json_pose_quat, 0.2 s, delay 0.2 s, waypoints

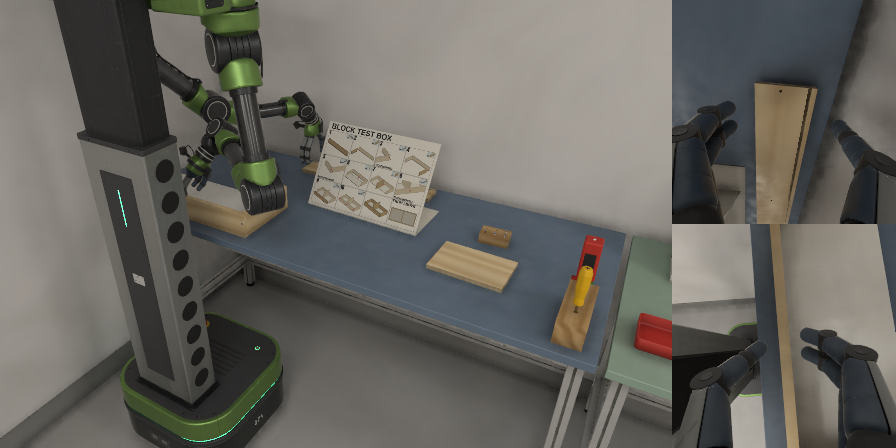R 132 61 120, 6 50 -86, 100 0 7, 36, tips 0 -27 146, 12 26 147, -12 26 146. L 684 -62 65, 0 0 -100, 100 1 0, 105, tips 0 62 145, 12 -60 146, -12 -60 147. Base. Camera -986 -1157 905, 74 44 -50, 51 -86 -1
{"right": {"position": [0.132, 0.061, 0.120], "rotation": [0.158, -0.677, -0.688, -0.207], "gripper": 0.036, "thumb": [0.000, -0.027, 0.146], "index": [0.012, 0.026, 0.147], "middle": [-0.012, 0.026, 0.146]}, "left": {"position": [0.684, -0.062, 0.065], "rotation": [0.001, -0.704, -0.710, -0.001], "gripper": 0.105, "thumb": [0.000, 0.062, 0.145], "index": [0.012, -0.060, 0.146], "middle": [-0.012, -0.060, 0.147]}, "base": [0.000, 0.000, 0.000]}

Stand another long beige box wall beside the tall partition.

{"right": {"position": [0.132, 0.061, 0.121]}, "left": {"position": [0.684, -0.062, 0.030], "rotation": [-0.001, -0.700, -0.714, 0.003], "gripper": 0.104, "thumb": [0.000, 0.061, 0.146], "index": [0.012, -0.061, 0.147]}}
